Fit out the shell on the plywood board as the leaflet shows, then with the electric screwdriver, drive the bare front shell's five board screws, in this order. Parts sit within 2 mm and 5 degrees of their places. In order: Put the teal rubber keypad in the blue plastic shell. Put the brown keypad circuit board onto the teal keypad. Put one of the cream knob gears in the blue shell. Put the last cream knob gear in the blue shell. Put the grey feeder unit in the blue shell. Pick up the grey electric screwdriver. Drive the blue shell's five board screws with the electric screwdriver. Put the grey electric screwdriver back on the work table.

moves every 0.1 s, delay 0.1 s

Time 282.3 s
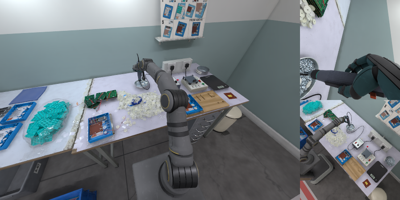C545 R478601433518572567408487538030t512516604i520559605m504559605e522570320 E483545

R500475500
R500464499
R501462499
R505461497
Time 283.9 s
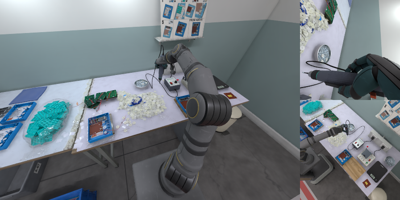C545 R521581408519578560408493539030t512516604i520559605m504559605e537553296 E483545

R558499468495500499500
R558499468495500499500
R558499467495500499500
R559499467496500499500
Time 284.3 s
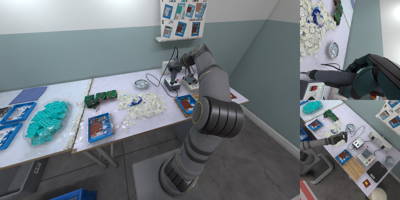C545 R541581397520580556408496539030t511516604i520559605m506559605e538551288 E483545

R558500468496500499500
R555503469496500499500t504527492m499487495
R550508472495500499500
R538517479
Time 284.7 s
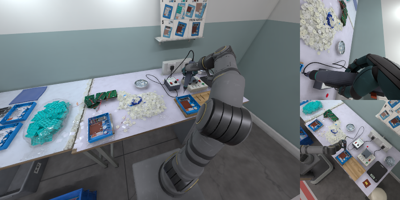C545 R560581385521583552408499539030t511516604i520559605m506559605e539550284 E483545

R524525487
R511527494
R504523498
R501518500
